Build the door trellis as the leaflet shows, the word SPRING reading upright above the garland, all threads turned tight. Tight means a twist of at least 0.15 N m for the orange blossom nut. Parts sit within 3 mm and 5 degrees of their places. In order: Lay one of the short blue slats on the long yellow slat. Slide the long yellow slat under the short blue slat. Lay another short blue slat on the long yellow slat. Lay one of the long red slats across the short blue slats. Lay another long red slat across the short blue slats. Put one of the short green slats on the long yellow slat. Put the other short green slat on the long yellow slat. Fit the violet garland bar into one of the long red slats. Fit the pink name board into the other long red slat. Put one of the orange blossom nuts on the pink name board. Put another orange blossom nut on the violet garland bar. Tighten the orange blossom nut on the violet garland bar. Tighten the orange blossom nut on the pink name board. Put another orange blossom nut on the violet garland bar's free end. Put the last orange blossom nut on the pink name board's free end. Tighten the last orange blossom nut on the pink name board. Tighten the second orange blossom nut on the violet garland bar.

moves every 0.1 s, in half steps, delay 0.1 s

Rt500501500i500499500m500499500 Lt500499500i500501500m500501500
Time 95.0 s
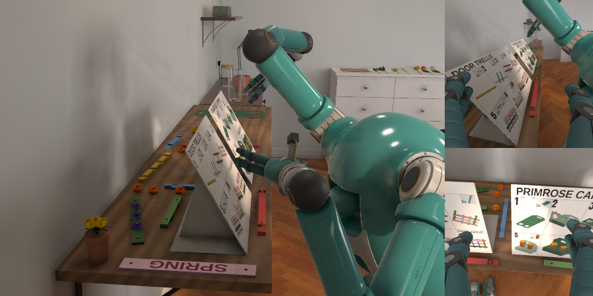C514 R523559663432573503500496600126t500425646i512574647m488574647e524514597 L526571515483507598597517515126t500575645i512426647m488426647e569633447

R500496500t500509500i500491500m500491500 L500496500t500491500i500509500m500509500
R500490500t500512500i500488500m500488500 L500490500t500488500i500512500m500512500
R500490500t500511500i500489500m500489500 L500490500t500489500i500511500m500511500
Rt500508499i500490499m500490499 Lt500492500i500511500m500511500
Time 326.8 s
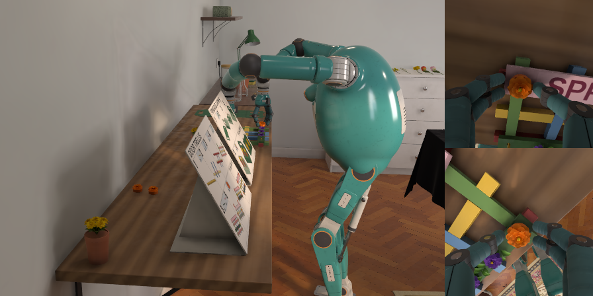C514 R551625860500600500572500569038t500472646i512527646m488527646e601536905 L507626795500600500489500599038t500528645i512473646m488473647e527541728

R500500500499396498500e498498501 L500500500500394500500e500490504
R500500500499396498500 L500500500500394500500
R500500500498394501500 L500500500499394498500
R498498501498392501500 L500498500499392498500
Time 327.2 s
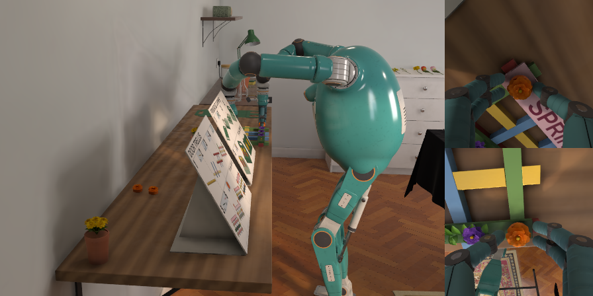C514 R551625860501600500502500600038t500472646i512527646m488527646e600536905 L507626795500600500421500561038t500528645i512473646m488473647e527539728

R500500500499394498500e499498498 L500500500500392500500
R500502500499394498500 L500500500500394500500
R500500500500394500500 L500500500500394500500e500488506
R500502500500394500500 L500500500500394500500
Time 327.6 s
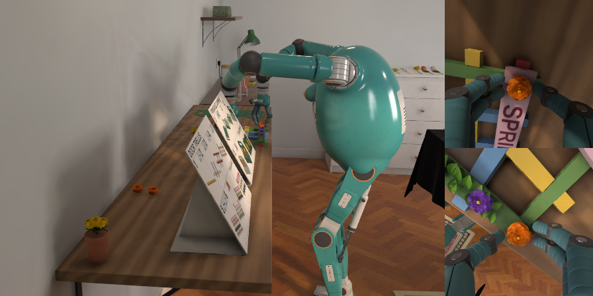C514 R551625860501600499429501570038t500472646i512527646m488527646e601536905 L507626795500600500401500485038t500528645i512473646m488473647e527538729

R500500500500394500500 L501498502500394500500
R500498500499394498500e499496498 L500498500500392500500
R500498500499394498500 L500502500499392498500
R500500500500402500500 L500500500499402498500
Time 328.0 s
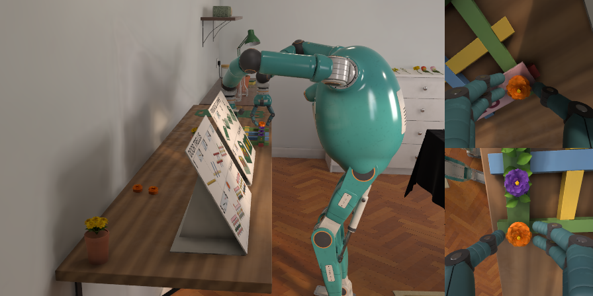C514 R551625860501600500400501498038t500472646i512527646m488527646e601537906 L507626795500600500442500418038t500528645i512473646m488473647e527536730

R500502500500440500500 L500502500500440500500
R500500500500478500500 L500500500500478500500
R500500500500496500500 L500500500500496500500
hold
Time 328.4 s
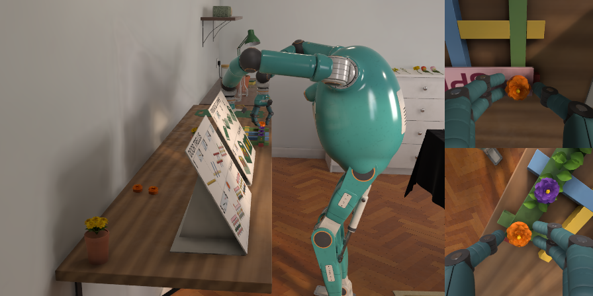C514 R551625860501600500412501453038t500472646i512527646m488527646e601537906 L507626795501600499486499401038t500528645i512473646m488473647e527536731

hold
R500500500500502500500t500505500i500497500m500496500 L500500500500502500500t500497500i500503500m500504500
Rt500512500i500489500m500489500 Lt500489500i500511500m500512500
R502502499500502500500t500511500m500489500 L499502498500504500500m500511500
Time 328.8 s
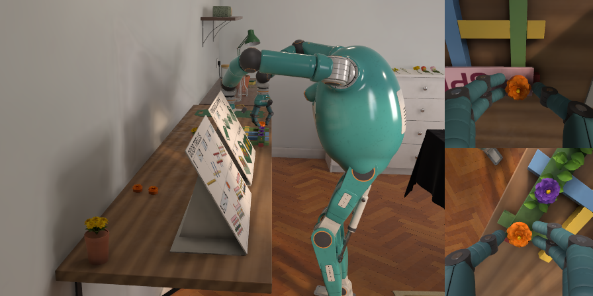C514 R551625860501600500412501453034t500474646i512526646m488525646e601537906 L507626795500600499486499401035t500526645i512474646m488475647e527536731

R502502499500504500500t500507498i500496499m500495499 Lt500497499i500502500m500503499
Rt500514493i500491496m500491496 L500502500500502500500t500489495i500507497m500509496
R500502500500508500500t500523488i500483493m500484493 L500502500500508500500t500479490i500515494m500517493
R499502498500540500500t500524488i500482493m500482493 L500500500500542500500t500475488i500518493m500520492
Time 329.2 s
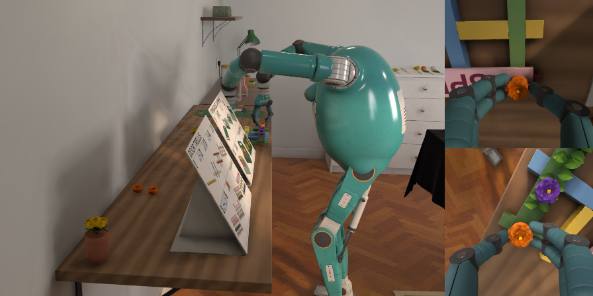C514 R552625860501600500411501455023t500480645i512521646m488520646e601537906 L507626795500600499483499401024t500521645i512480646m488479646e527536731

R499500498500576500500i500481493m500482493e499496498 L498500501500578500500t500474488i500519493m500522492
R499498498498594501500t500525488i500479492m500480492 L498500501500596500500t500477490i500516494m500520493
R499498498501598502500 L498498501501602502500t500483494i500512496m500516495
R500500500501600502500 L501500502501604502500e499500498
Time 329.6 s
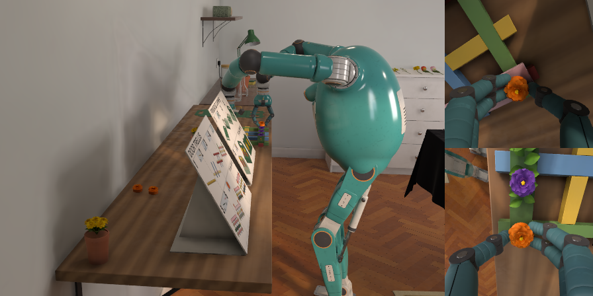C514 R551625859501600499400501510021t500482644i512521646m488519645e601537906 L507626795500600499432500427021t500519644i512481645m488480646e527537730

R499500498501602502500e500494500 L501500502500604500500
R499500498498600501500 L501500502498602501500
R499498498498600501500 L501500502500604500500
R500500500500602500500 L501500502500604500500
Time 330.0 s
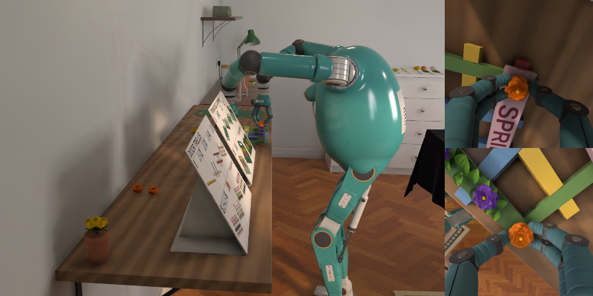C514 R551626859500600499435501576021t500482644i512520646m488519645e601537906 L507626795499600499400499496022t500520645i512481645m488480646e527538730

R500500500500602500500e499494498 L500498500500604500500
R500500500501602502500 L500500500500604500500
R499498498501600502500 L500500500500604500500
R499500498498600501500 L501500502501604502500
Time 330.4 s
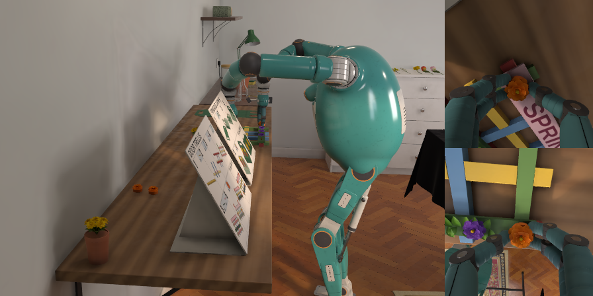C514 R551625859499600500505500600021t500482644i512520646m488519645e601536906 L507626795500600500426500567022t500520645i512481645m488480646e527540729

R498500501498602501500e500496500 L501500502501604502500e499500498
R499500503500602500500 L502500499498604501500
R498500501501602502500 L502498499498604501500
R498500501501602502500 L502500499500604500500
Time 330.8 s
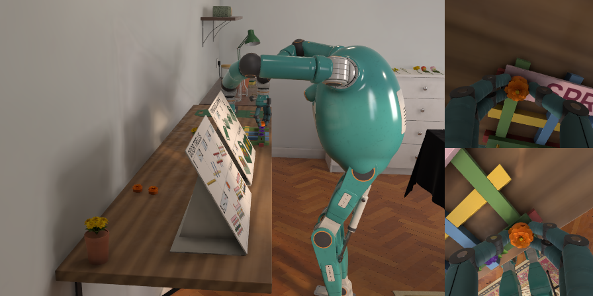C514 R551626859499600499573501568021t500482644i512520646m488519645e601536905 L507626795500600500496500600022t500520645i512481645m488480646e527541729

R500498500500600500500e497496499 L502500499500602500500
R500498500500600500500 L502500499500604500500
R500500500501592502500 L500500500500596500500
R500498500501558502500 L500498500501560502500e501496502
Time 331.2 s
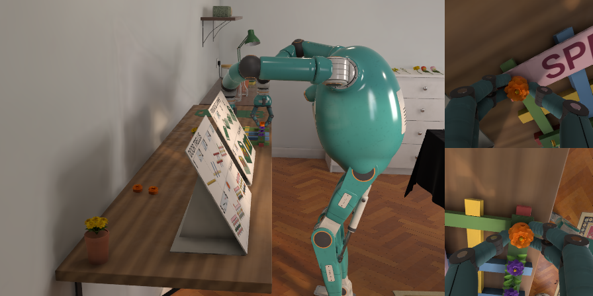C514 R551626859499600500600501500021t500482644i512520646m488519645e600536905 L507627795501600501567499574022t500520645i512481645m488480646e527542728

R500500500500522500500 L500500500501522502500
Lt500481492i500513496m500517494
R500500500 Lt500478490i500515495m500519493
Lt500476489i500517494m500521492
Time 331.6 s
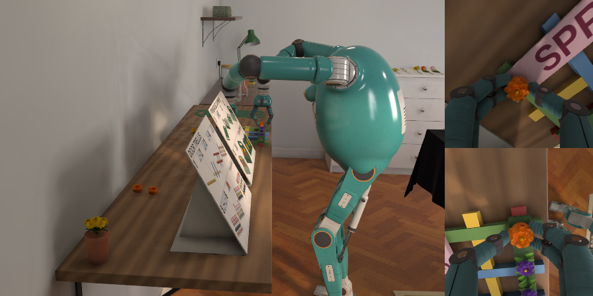C514 R551626859499600501598501483021t500482644i512520646m488519645e600537905 L507627795500600501579499561022t500519645i512481645m488480646e527542728

R500498500500522500500 L499498498498524501500t500475488i500518493m500522491
R501498502500566500500e499494498 L501498497498566501500
R501500502501596502500t500524489i500478492 L502500499498596501500t500478489i500516494m500520492
R501500502501604502500 L502500499500604500500t500480491i500514495m500518493
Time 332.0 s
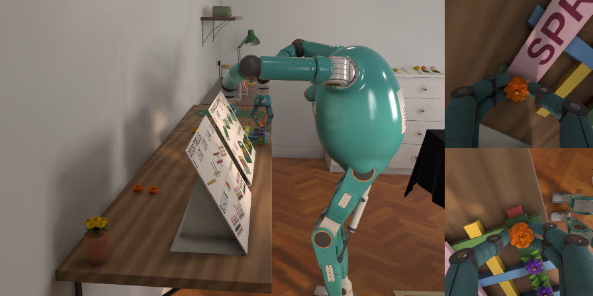C514 R551626860500600501588501452021t500482644i512520646m488519645e600536905 L507626795500600500594500533021t500519644i512481645m488480646e527542728

R501500502500606500500 L499500498500606500500t500482493i500513496m500517494
R501498502500606500500e499494498 L499498498500606500500t500480491i500515495m500519492
R501498502501582502500 L501500497500582500500t500477489i500517493m500522491
R501498502501540502500 L502500499500540500500t500476489i500519493
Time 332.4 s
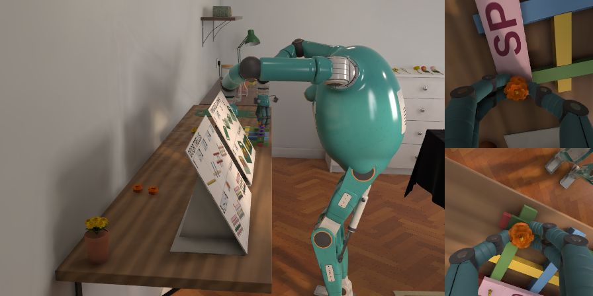C514 R551626860500600501530501405021t500482644i512520646m488519645e600536905 L507626795501600500591499458021t500519644i512481646m488481646e527544727

R500500500
Lt500476488
L503498501500502500500
R498500501500512500500 L503498501500516500500
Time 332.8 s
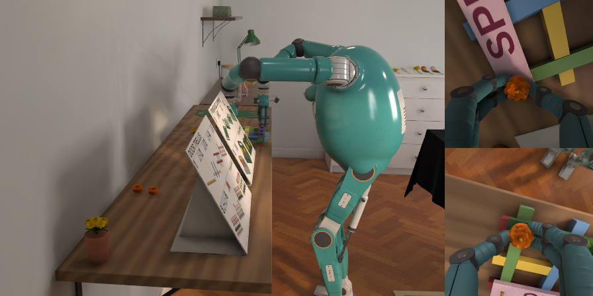C514 R551626860500600501521501402021t500481644i512519646m488519645e600536905 L507627795501600500586500449020t500518644i512481646m488482645e527544727

R500500500500528500500 L500496500500542500500
R500498500500538500500 L500498500500562500500
R500498500500542500500 L500498500498568501500
R498500501501536502500 L502500499498554501500e500494504
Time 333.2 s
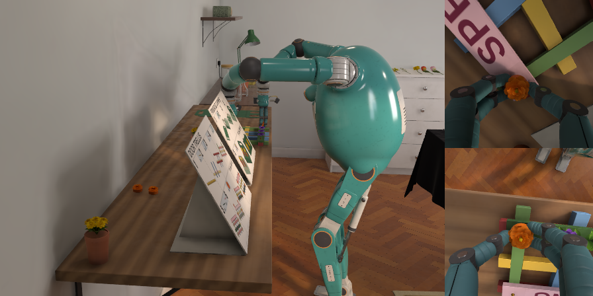C514 R551626860501600501501501400020t500481644i512519646m488519645e600536905 L507626795500600500566500425020t500518644i512481646m488482645e527544727

R498500501501520502500 L502500499499528498500
R498498501
hold
Li500520492m500519493
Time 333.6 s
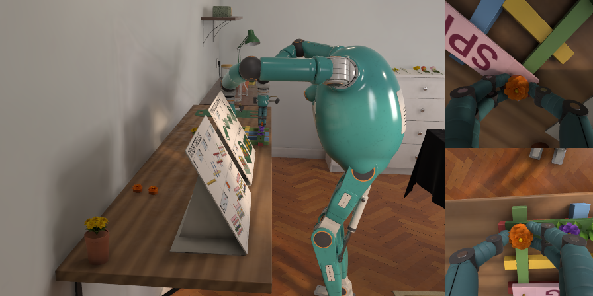C514 R551626860501600501489501401020t500481644i512518645m488519645e600536905 L507626795501600500553500415019t500518644i512481646m488482645e527543727

Rt500513495i500490496m500490497 Lt500488495i500510497m500510497
Rt500501500i500499500m500499500 Lt500499500i500501500m500501500
Rt500499500i500501500m500501500 Lt500501500i500499500m500499500
Rt500498500i500503500m500503500 L503500501500504500500t500502500i500498500m500497500
Rt500497499i500504500m500503500 Lt500503500i500497500m500496500
Rt500492499i500510500m500508500 Lt500508500i500492500m500491500
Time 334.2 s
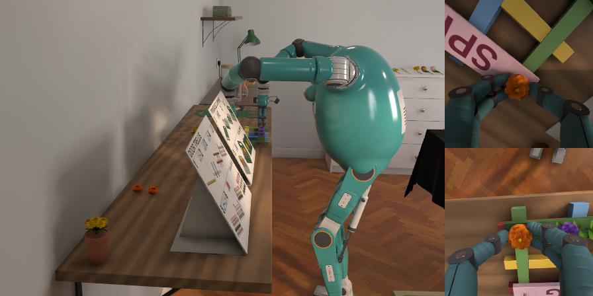C514 R551626860500600501489501401025t500478645i512519646m488521646e600536905 L507626795501600500552500414025t500521645i512478646m488481646e527544727

Rt500488500i500513501m500510501 Lt500513500i500490500m500487500
Rt500491501i500510501 Lt500510500m500490500
hold
hold
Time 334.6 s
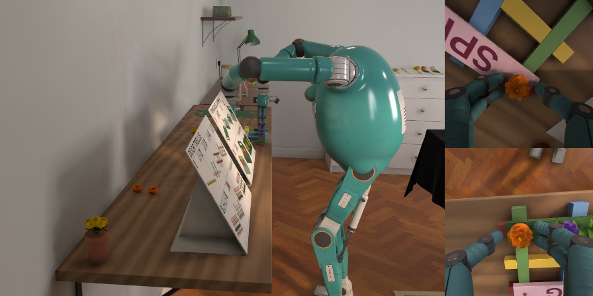C514 R551626860500600501488501401045t500468645i512529646m488530646e600536905 L507626795501600500551500414046t500532645i512469646m488469646e527543727

Ri500504500m500503500
hold
Ri500505500m500503500
Ri500504501
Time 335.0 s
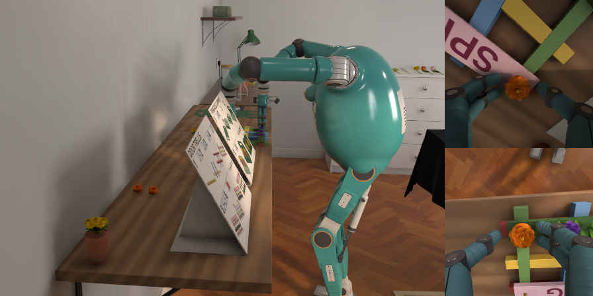C514 R551626860500600501488501401048t500466645i512532646m488532646e600536905 L507626795501600500551500414049t500534645i512468646m488467646e527544727

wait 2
R499492498 L500488500
R499474498m500500501 L502466499
R500450506501492504500 L507442497501488502500
R501434519504476509500i500499500m500499500 L518420495504470505500
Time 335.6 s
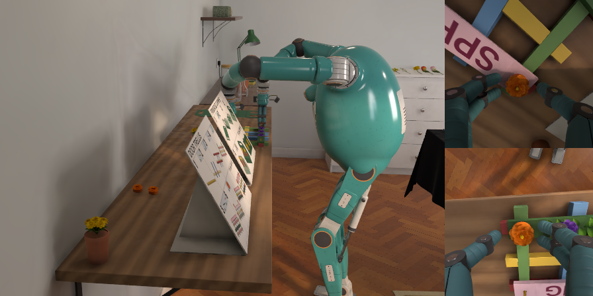C514 R551623860500600501488501401050t500466645i512534647m488533647e601535905 L507623795501600500551500414049t500534645i512468646m488467646e527542726

R503434529507462512500i500498500e539456517 L528414496507452506500
R504444537510452515500 L536420495511442506500
R503454542513448518500 L538428494513438506500
R501458542516446520500 L538430494513436506500
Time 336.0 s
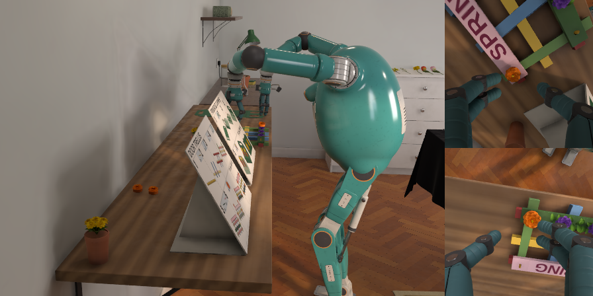C514 R551610866490599505514506401050t500466645i512534647m488532647e609526909 L513606794495600505576507435049t500534645i512468646m488467646e529532719

R501458542519446516500 L539430496515434505500e518452474
R501456542521446516500 L539430496516434502500e520452473
R502458540523448515500 L538430494518436502500e520458475
R504462537522452513500 L538432494520438501500e522462472
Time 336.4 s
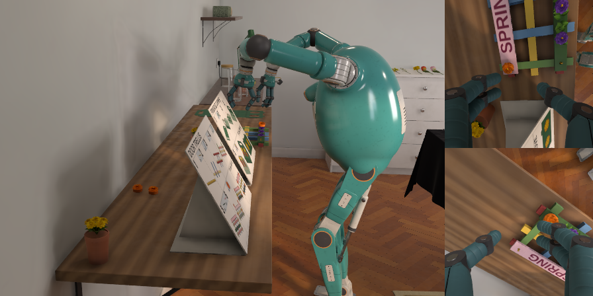C514 R551600875473596511551523417049t500466645i512533647m488532647e622522914 L521590793487598511597516480049t500534645i512468646m488467646e533521712

R501468532520460512500 L538430494519438499500e522460474
R500476523516472509500 L538428494521436498500
R501488513510484505500 L538432494523438498500
R498494505 L536430495525438497500
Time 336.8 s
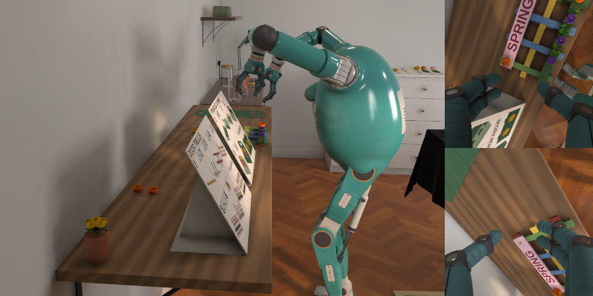C514 R552593882461591515570539440049t500466645i512533647m488532647e631520917 L529574792479596518595516528049t500534645i512468646m488467646e538513707

L536432495524440495500
L536434495524442495500
L531444497522452496500e523468487
L523460498518466495500e520476490
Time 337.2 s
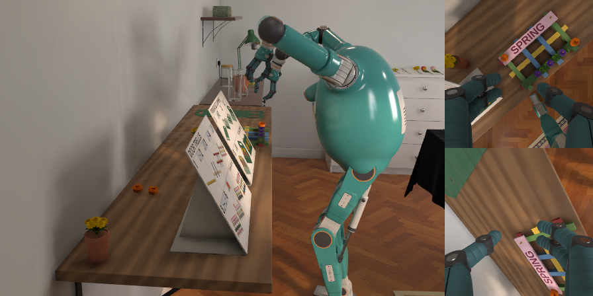C514 R551592883460590515571541443049t500466645i512533647m488532647e632520917 L537559791471593524572505569049t500534645i512468646m488467646e543506703

R500500500 L514476497509478496500
hold
hold
hold
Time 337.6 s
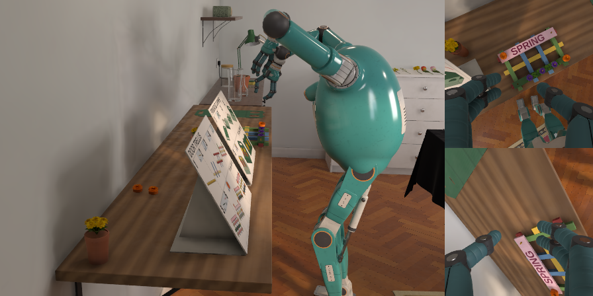C514 R552592883460590515571541443049t500466645i512533647m488532647e632520917 L541553790468591526559497581049t500534645i512468646m488467646e546502701

L500500500502500499500
hold
L500500500500500500500
B500501500
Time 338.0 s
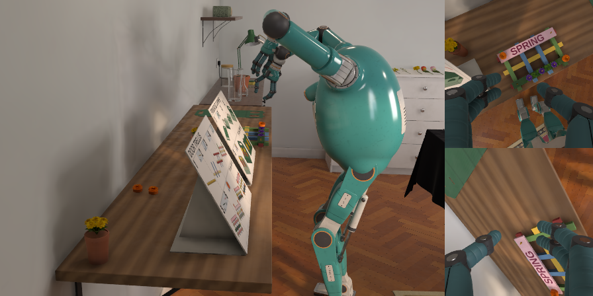C514 R551592883460590515571541443049t500466645i512533647m488532647e632520917 L541553790468591527558496581049t500534645i512468646m488467646e546502701

B500503500
B500506500
B500509500
B500512500
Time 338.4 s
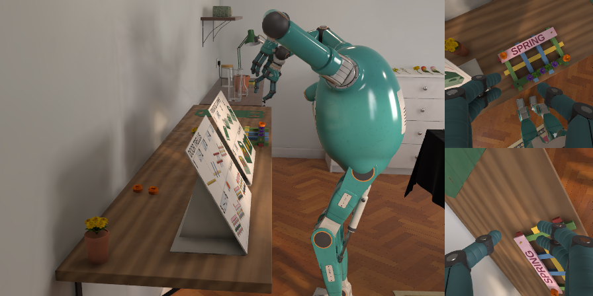C514 R551592882460590515571541443049t500466645i512533647m488532647e632520915 L540553789468591526559497581049t500534645i512468646m488467646e545502700

B500515500
B500519500
B500522500
B500523501
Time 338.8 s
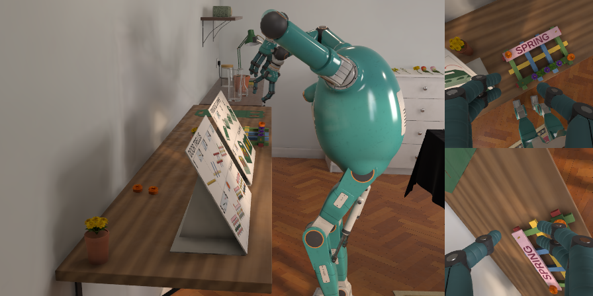C514 R549592876460590515571541443049t500466645i512533647m488532647e629520909 L538553783468591526559497581049t500534645i512468646m488467646e543502694

B500526501
B500528500
B500530500
B500532500
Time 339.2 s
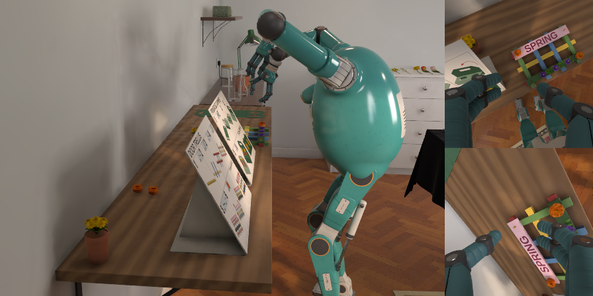C514 R545592865460590515571541443049t500466645i512533647m488532647e625520899 L534553772468591527558497581049t500534645i512468646m488467646e539502683

B500534500
B500535500
B500536501
B500538501
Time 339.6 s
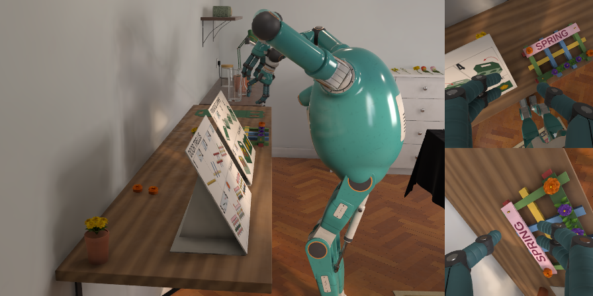C514 R539592851460590515571541443049t500466645i512533647m488532647e620520885 L528553758468591527558497581049t500534645i512468646m488467646e534502669

B500539500
B501538500
B501539501
B500539501
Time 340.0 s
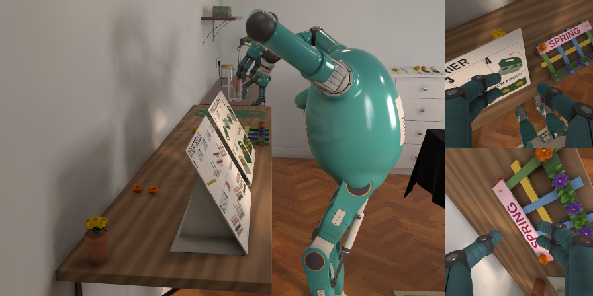C514 R533592835460590515571541443049t500466645i512533647m488532647e614520869 L522553742468591527558497581049t500534645i512468646m488467646e528502654

R500500500 B500538500
B500538500
B500537500
B500536500
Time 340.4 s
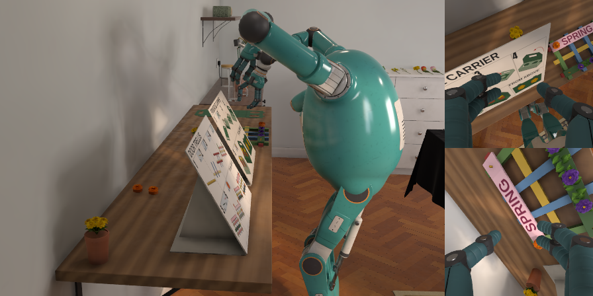C514 R527592819460590515571541443049t500466645i512533647m488532647e607520853 L516553726468591526558497581049t500534645i512468646m488467646e522502638

B500535500
B500533501
B500532501
B500530500
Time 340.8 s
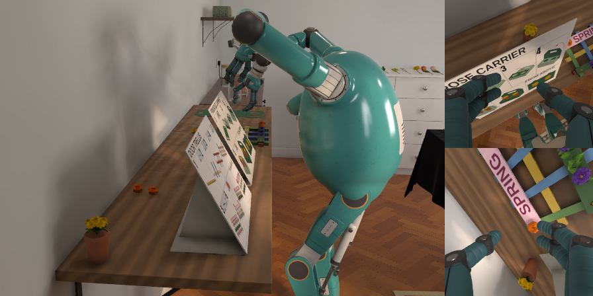C514 R521592805460590515571541443049t500466645i512533647m488532647e602520839 L511553712468591526558497581049t500534645i512468646m488467646e516502623

B500527500
B500524500
B500522500
B500519500
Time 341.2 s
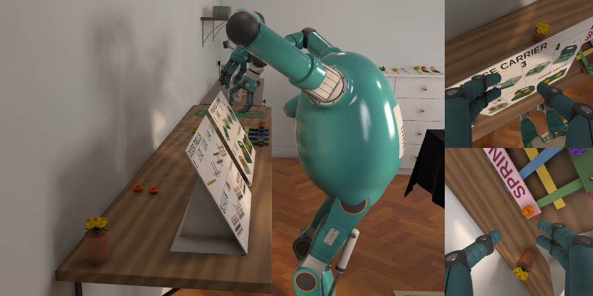C514 R517592793460590515571541443049t500466645i512533647m488532647e597520827 L506553700468591526558497581049t500534645i512468646m488467646e512502611

B500517500
B500514500
B500511500
B500508501
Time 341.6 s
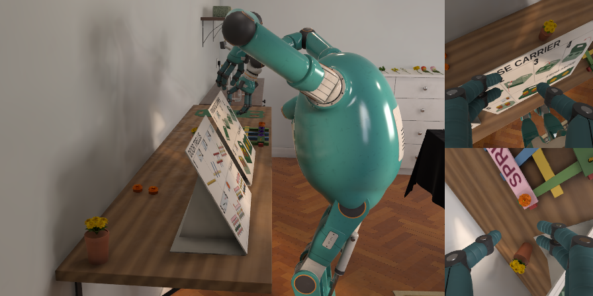C514 R514592786460590515571541443049t500466645i512533647m488532647e595520820 L504553693468591526558497581049t500534645i512468646m488467646e510502604

B500505501
hold
hold
L500498500500498500500
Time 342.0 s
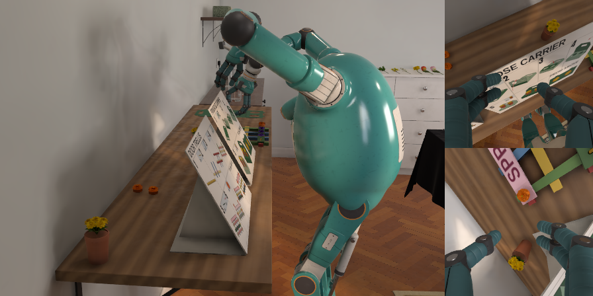C514 R513592784460590515571541443049t500466645i512533647m488532647e594520818 L503553691468591526558497581049t500534645i512468646m488467646e509502602

L492494495504488499500
L480486486507476495500
L467478476512462493500
L459472471516450492500
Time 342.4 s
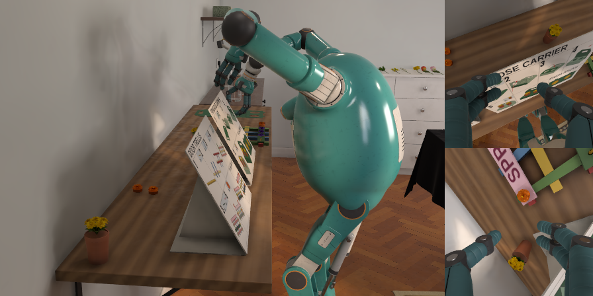C514 R513592784460590515571541443049t500466645i512533647m488532647e594520818 L501552690467591526550494586049t500534645i512468646m488467646e510502601

L454466468518442491500
L453466466518440491500
L453466466521440492500e518494480
L451466467521440492500
